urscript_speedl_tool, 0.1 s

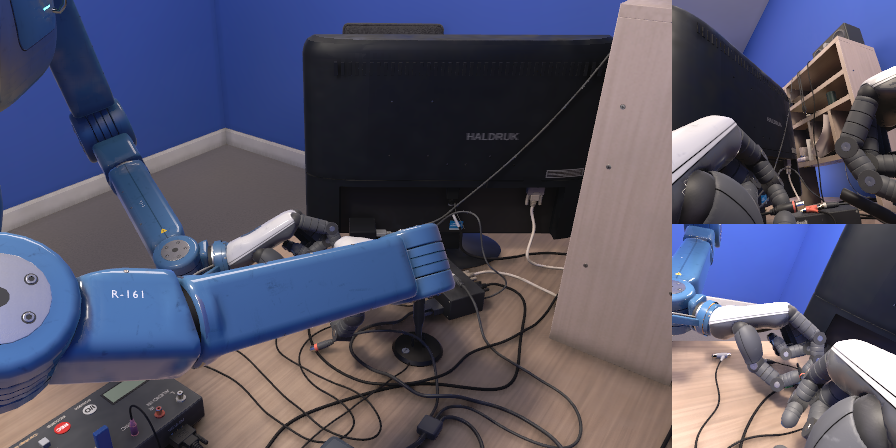R 1 588 771, -26 95 19, -6 -21 98, 9, tips 24 44 154, 25 88 157, 9 61 105, -14 57 93, -30 56 84. L 6 587 902, 88 46 -13, -47 78 -41, 0, tips 25 -55 153, 27 -78 156, 9 -64 89, -15 -61 80, -31 -59 72. Camera 659, 0 48 88, 100 0 0

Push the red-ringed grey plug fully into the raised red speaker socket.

speedl(in_tool([-0.002, -0.005, 0.025, 0.08, -0.17, -0.02]), a=5) # right
rq_move(238) # right
set_thumb([0.000, 0.000, 0.000]) # right
set_index([0.000, 0.000, 0.000]) # right
set_middle([0.000, 0.000, 0.000]) # right
set_ring([0.000, 0.000, 0.000]) # right
set_little([0.000, 0.000, 0.000]) # right
speedl(in_tool([0.000, 0.000, 0.000, 0.00, 0.00, 0.00]), a=5) # left
rq_move(255) # left
set_thumb([0.000, 0.000, 0.000]) # left
set_index([0.000, 0.000, 0.000]) # left
set_middle([0.000, 0.000, 0.000]) # left
set_ring([0.000, 0.000, 0.000]) # left
set_little([0.000, 0.000, 0.000]) # left
